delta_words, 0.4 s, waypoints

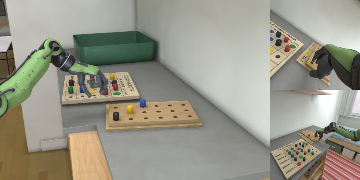R -152 410 1082, 22 97 4, 96 -22 18, 31, tips 15 24 124, 24 70 125, 6 70 125, -10 40 66. Base. Camera 1299, 0 35 94, 100 1 0

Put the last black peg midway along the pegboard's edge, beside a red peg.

R right 78 down 10 near 98 cw 25 open 1t500500500i500500500m500500500r500500500 B500500500
